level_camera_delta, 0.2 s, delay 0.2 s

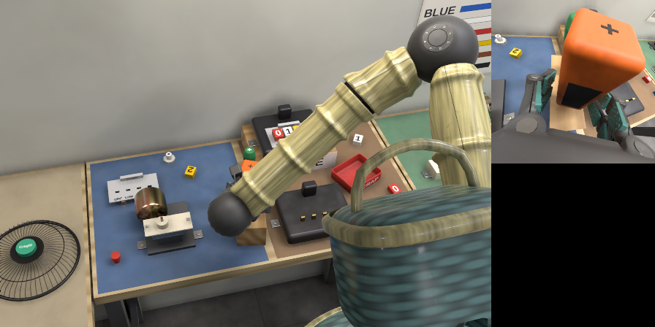R 21 972 840, 19 63 75, 97 0 -24, 68. Camera 1950, 1 72 70, 100 -1 0

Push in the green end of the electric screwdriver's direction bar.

R501502500502500500500
